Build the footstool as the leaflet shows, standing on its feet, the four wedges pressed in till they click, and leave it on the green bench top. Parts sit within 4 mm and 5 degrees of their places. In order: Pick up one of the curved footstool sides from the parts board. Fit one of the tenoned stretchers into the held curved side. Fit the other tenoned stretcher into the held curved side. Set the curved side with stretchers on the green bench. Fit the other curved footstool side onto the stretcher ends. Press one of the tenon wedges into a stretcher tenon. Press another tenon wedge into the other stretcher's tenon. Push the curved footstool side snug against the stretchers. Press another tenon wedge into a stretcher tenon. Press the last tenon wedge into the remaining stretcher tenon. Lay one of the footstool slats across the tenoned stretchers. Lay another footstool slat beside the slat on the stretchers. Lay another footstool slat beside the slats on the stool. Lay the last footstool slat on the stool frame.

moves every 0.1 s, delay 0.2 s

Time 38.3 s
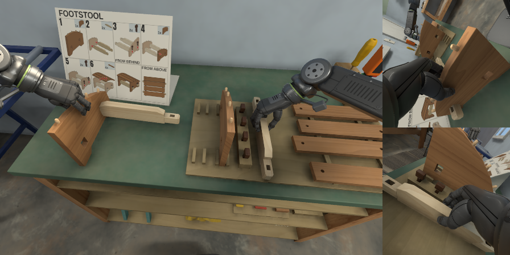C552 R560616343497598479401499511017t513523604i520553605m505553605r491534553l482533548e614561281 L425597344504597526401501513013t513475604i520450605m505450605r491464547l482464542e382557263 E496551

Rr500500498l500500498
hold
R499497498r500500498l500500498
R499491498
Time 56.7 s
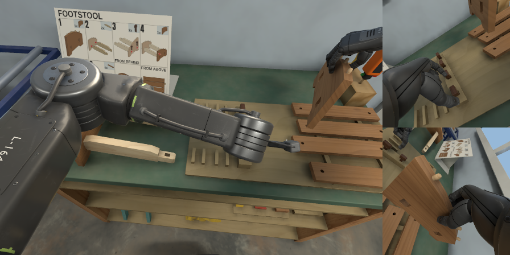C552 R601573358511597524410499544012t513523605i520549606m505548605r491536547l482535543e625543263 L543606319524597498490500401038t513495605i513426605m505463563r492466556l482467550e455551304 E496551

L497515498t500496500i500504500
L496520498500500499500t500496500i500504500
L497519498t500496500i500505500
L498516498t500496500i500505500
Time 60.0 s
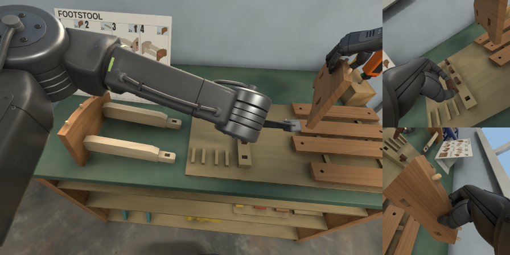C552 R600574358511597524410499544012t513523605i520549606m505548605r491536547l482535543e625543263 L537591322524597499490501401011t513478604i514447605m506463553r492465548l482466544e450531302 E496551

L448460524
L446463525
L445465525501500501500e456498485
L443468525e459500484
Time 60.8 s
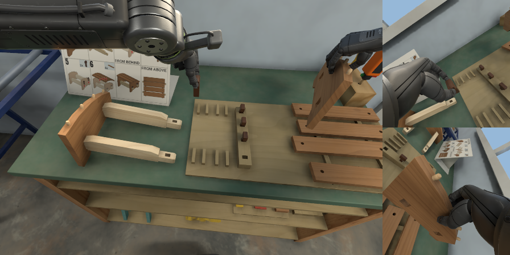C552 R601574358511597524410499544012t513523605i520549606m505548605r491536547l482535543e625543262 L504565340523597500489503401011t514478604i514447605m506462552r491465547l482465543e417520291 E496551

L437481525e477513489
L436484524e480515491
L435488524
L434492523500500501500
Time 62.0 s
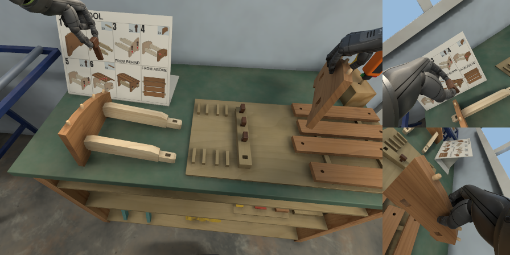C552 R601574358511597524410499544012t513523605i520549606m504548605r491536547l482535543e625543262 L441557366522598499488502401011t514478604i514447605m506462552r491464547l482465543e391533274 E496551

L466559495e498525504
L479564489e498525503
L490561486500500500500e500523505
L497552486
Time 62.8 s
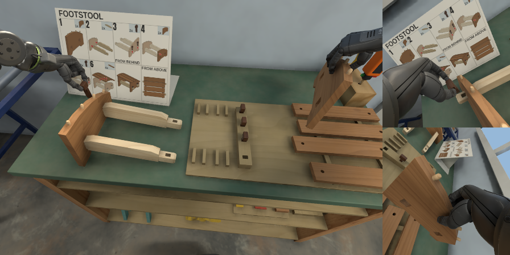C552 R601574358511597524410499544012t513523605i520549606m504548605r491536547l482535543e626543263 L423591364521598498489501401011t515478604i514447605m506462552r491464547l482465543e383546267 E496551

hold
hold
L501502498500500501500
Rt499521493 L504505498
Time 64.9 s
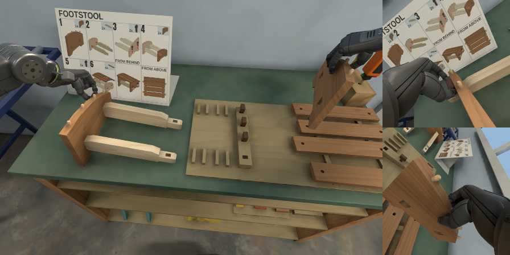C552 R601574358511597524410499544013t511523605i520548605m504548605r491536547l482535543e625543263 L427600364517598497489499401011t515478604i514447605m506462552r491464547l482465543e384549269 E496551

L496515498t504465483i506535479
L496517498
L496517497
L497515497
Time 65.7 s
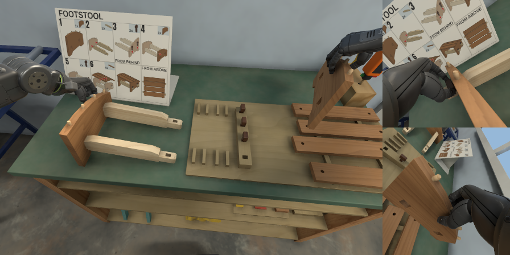C552 R601574358511597524410499544012t512523605i520549605m504548605r491536547l482535543e625543262 L425607364518598497489499401010t514477604i513447605m506462553r491464547l482465543e385552269 E496551

L499514498
hold
hold
L500509497
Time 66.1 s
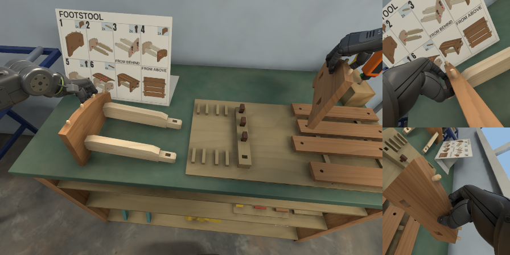C552 R601574359511597524410499544012t512523605i520549605m504548605r491536547l482535543e625543263 L425609364518598498489500401010t514477604i513447605m506462553r491464547l482465543e384553270 E496551

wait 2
L500505497
L500502497
L500499497
L500496497
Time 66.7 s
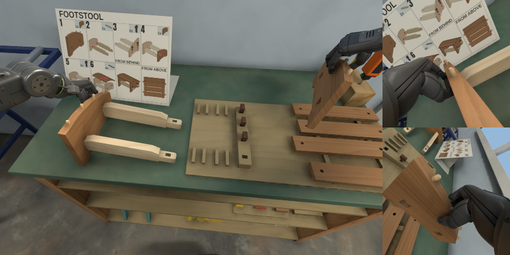C552 R601574359511597524410499544012t512523605i520549605m504548605r491536547l482535543e625543263 L425609364518598498489500401010t514477604i513448605m506462553r491464547l482465543e385553270 E496551

L500496497
hold
hold
hold
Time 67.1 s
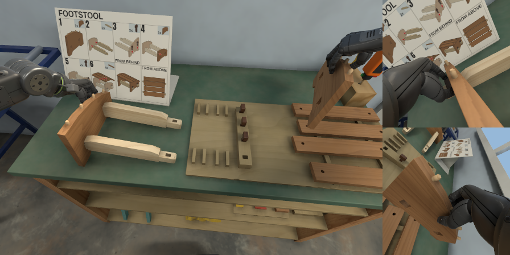C552 R601574358511597524410499544012t512523605i520549605m504548605r491536547l482535543e626543262 L425609364518598497489499401010t514477604i513448605m506462553r491464547l482465543e385552269 E496551

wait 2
L499501497t501481494i503519492
Lt500499500i500501500
L499496497t500501500i500499500e510498516
L498487498t500501500i500499500
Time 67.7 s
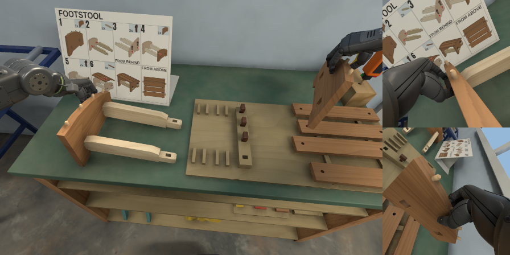C552 R601574358511597524410499544012t512523605i520549605m504548605r491536547l482535543e626543262 L425608364518598497489499401011t514478604i513447605m506462553r491464547l482465543e385552269 E496551

L497474498t500501500i500499500
L497464498t500502500i500498500
L498452497501500500500t500507500i500492500m500501503r500501503l500502502
L501443495t499511500i500487500m500500504l500501502
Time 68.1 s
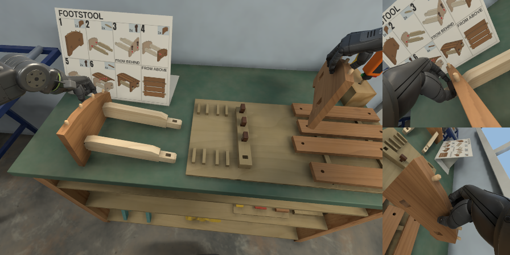C552 R601574358511597524410499544012t512523605i520549605m504548605r491536547l482535543e625543262 L425605364518598497489499401014t514480604i513445605m506462553r491464547l482465543e384550268 E496551

L509438492503500499500t499513500i500484500m500501506r500502506l501502505
L519439489505500499500i500489500m500501506r500500503l500500503e508481510
L532444486506500498500r500500503l500500502
L543452484507500498500l500500501
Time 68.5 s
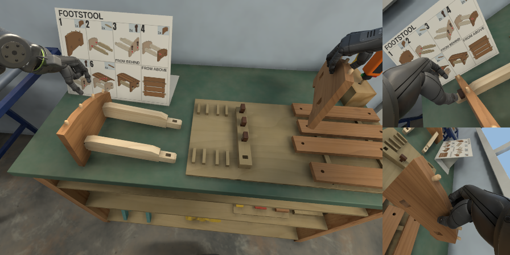C552 R601574358511597524410499544012t512523605i520549605m504548605r491536547l482535543e626543263 L425587363518598499489501401030t513490605i513432606m506463557r491465551l482466545e384545267 E496551

L552463483507500498500m500500501r500500502l500500501
L559472483506501498500l500500501
L564482484505501498500l501500501
L566491485r500501501e527488535
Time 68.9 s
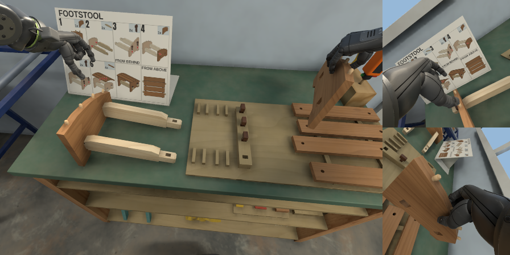C552 R601573358511597524410499544012t512523605i520549605m504548605r491536547l482535543e625543263 L438570359519598507489509401038t512495604i513427605m506464562r491465554l481467548e384539266 E496551

L567498486e532489539
L568504487500500499500l500500501e536490541
L568510487e541494543
L567514487498500499500e545497543
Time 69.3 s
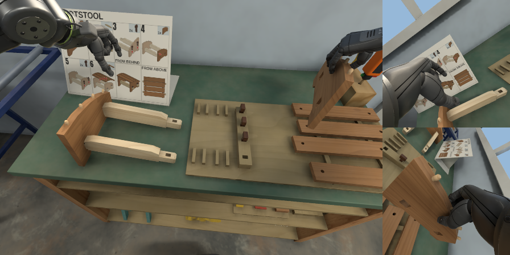C552 R601574358511597524410499544012t512523605i520549605m504548605r491536547l482535543e625543263 L459565355520597511489513402038t513495604i513427605m506464562r491466555l482467549e390535273 E496551

L566518488497500498500l500501501e546501541
L565521488496500499500
L564523488496500499500
L563526487496500499500
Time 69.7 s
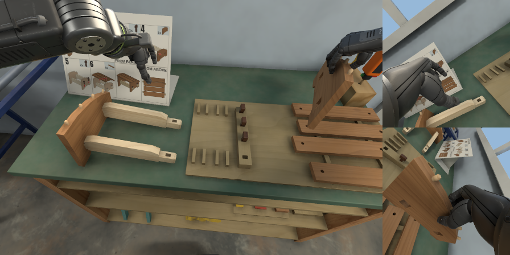C552 R601574358511597524410499544012t512523605i520549605m504548605r491536547l482535543e625543263 L482569351521597509489512401038t513495604i513427605m506464562r491466555l482467550e401532285 E496551

L562529486496500499500e556513532
L561531486496500499500e556515528
L560533485496500499500e559518525
L558535484496500499500e557522521
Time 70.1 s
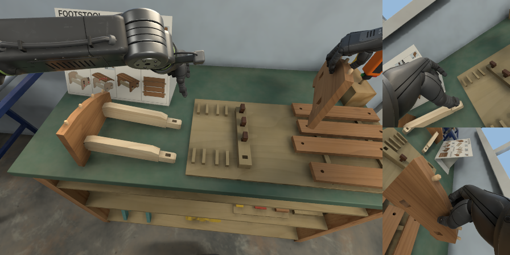C552 R601574358511597524410499544012t512523605i520549605m504548605r491536547l482535543e625543262 L503577348522598504489507401038t513495604i513427605m506464562r491466555l482468550e417533295 E496551

L556537483496500499500
L554539481497500499500
L552541479498500499500
L549541478499500499500
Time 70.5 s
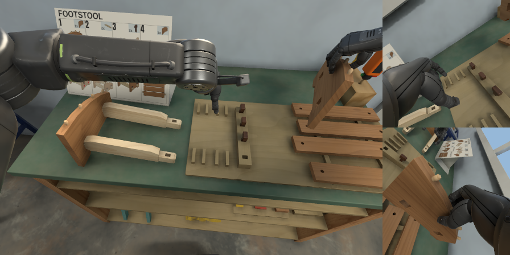C552 R601574358511597524410499544012t512523605i520549605m504548605r491536547l482535543e625543262 L523589343522598499490502401038t513495604i513427605m506464562r491466555l482468550e435537302 E496551

L541536480499500499500
Re491498518 L531529483e532535500
L518519489e520528500
Re491498519 L508510493e510520500
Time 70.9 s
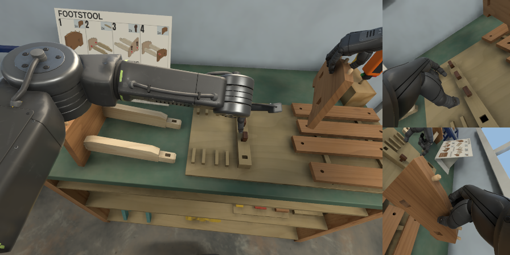C552 R601574358511597524410499544012t512523605i520549605m504548605r491536547l482535543e625543262 L539602336522597497490499401038t513495604i513427605m506464562r491466555l482468550e451546304 E496551

hold
hold
hold
hold
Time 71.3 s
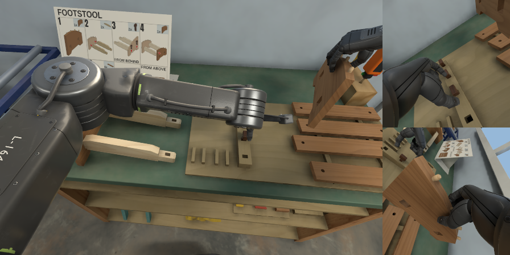C552 R600573358511597524410499544012t512523605i520549605m504548605r491536547l482535543e625543263 L544606334523597497490499401038t513495604i513427605m506464562r491466555l482468550e456551304 E496551

Rt502521493i498490496m501487493 L490499495500500501500t500495500i500504500
L479499492500500503500
Rm499489494e491498519 L464500488501500506500i500504500e477490501
Ri498491497m496491496 L453502483501500509500t500496500i500505500e473482500
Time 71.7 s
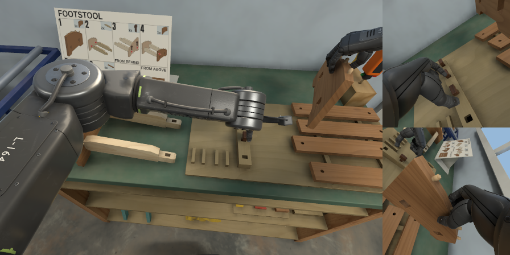C552 R601574358511597524410499544012t512523605i520548605m505548605r491536547l482535543e625543262 L544606334523597497490499401036t513494604i513427605m506464562r491466555l482468550e455551304 E496551

Re491498519 L446506481502500511500t500496500e472473498
Ri499491497m498489495 L443510480501500513500t500496500i500505500e474472496
Rm499488494 L443514480501501514500t500496500i500505500e474480495
L443515481501501514500t500496500i500506500e476482495
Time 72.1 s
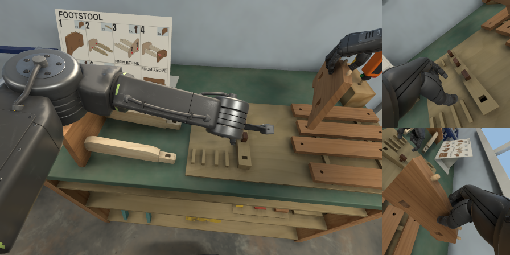C552 R601574358511597524410499544013t513523605i519549606m505548606r491536547l482535543e625543262 L530608330515599499490500401028t513489604i513434606m506464562r491466555l482468550e447546304 E496551

L443517481501501515500t500496500i500506500e481481494
L444517482501500515500t500496500i500506500e482485495
L451515484501500514500t500496500i500506500e485492496
L461512488501500511500t500496500i500506500e489493497
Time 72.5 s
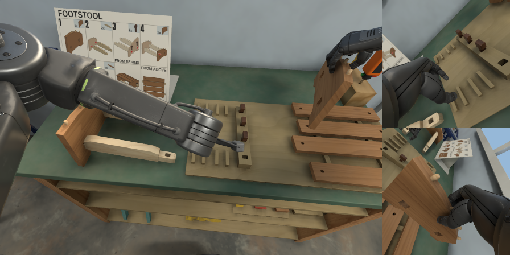C552 R601574358511597524410499544012t513523605i520548606m505548606r491536547l482535543e625543263 L511612324500600501488501401020t513484604i513440606m506464562r491466555l482468550e438537303 E496551

L476508492500500507500t500496500i501506500e496495498
L488504495t500496500i501506500
Lt500495500i501506500
Lt500495500i501506500
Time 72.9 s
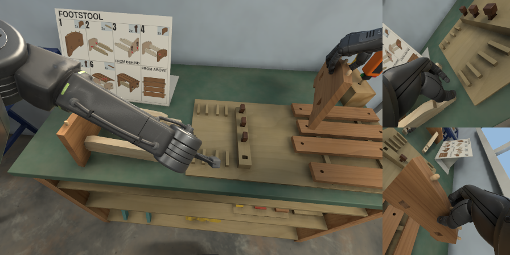C552 R601574358511597524410499544012t513523605i520548606m505548606r491536547l482535543e625543263 L497616321488599502488501401012t513480605i513447606m506464562r491466555l482468550e435533301 E496551

Lt500495500i501506500
Lt499495500i500505499
L499501498t500495500i500504499
L499503498t500495500
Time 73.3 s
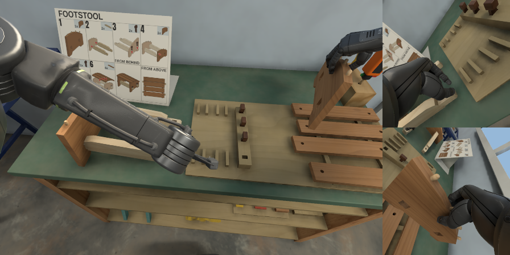C552 R601574358511597524410499544012t513523605i520548606m505548606r491536547l482535543e625543263 L496616321487599502488500401003t513474605i514454606m506464562r491466555l482468550e435532301 E496551

L499506498t500495500
L498511498t500495500
L498516498
L497519498t501488496i502511496m500500499r500500499l501500499
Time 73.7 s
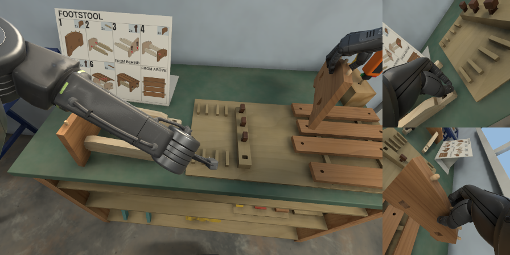C552 R601574358511597524410499544012t513523605i520548606m505548606r491536547l482535543e625543263 L496617321486599502488500401000t513469605i514458605m506464562r491466555l482468550e435532301 E496551

L497520498t501487495i502514495m500500497r500500497l501500498
L496517498t501495498i501506498
L495511498i499504499m500500497l501500498
L494506498t500496499i497503499m500500498r500499498l500500498
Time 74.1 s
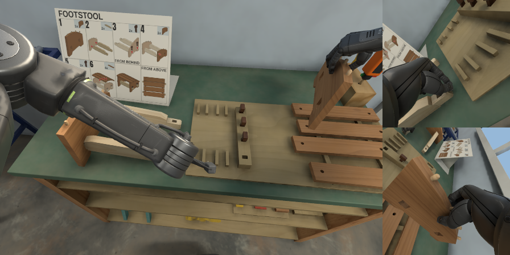C552 R601574358511597524410499544012t513523605i520548606m505548606r491536547l482535543e625543263 L496622321486599502488500401000t512465605i516458605m506464561r491466554l482468549e435536302 E496551

L494503499t500495498
L494502499t500495498i500503499l500499499
L494501499t501495498e497500499
L494501498
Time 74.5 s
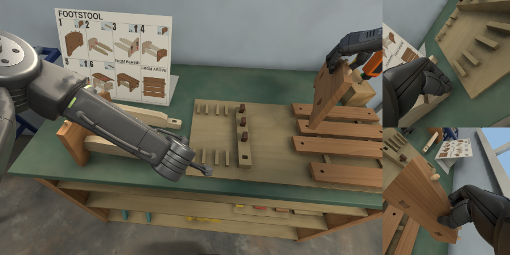C552 R601574358511597524410499544012t513523605i520548606m505548606r491536547l482535543e625543263 L494625321487599502488500401000t512467605i515458605m506464558r492466551l482467547e434538302 E496551

L495500498
hold
hold
Lt500496498
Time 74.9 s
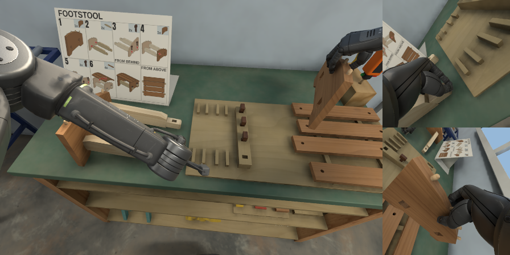C552 R601573358511597524410499544012t513523605i520548606m505548606r491536547l482535543e625543263 L492624321487599502488500401000t512467604i515458605m506464558r492465551l482467547e433537302 E496551

hold
L499501498
hold
Li501503499
hold
hold
L498501497
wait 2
L499501498i500503499
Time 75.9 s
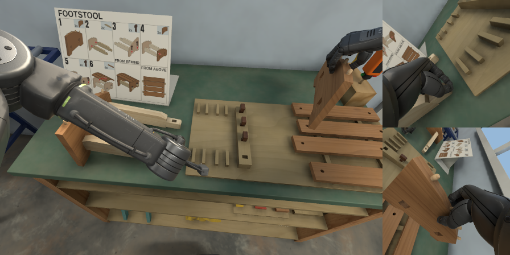C552 R601573358511597524410499544012t513523605i520548606m505548606r491536547l482535543e625543263 L492624321487599502488500401000t513467604i515458605m506464558r492465551l482467547e433537302 E496551

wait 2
L500496498t500497499i501502499
L502491498t499506501i499493502m500500501r500500501l500500501
L505482497t499521501i498477502m500500503r500500502
L511475498500500499500t499528500i497469500m500500505r500500503l500501503
L525470503499500495500t500523499r500500502e508488499
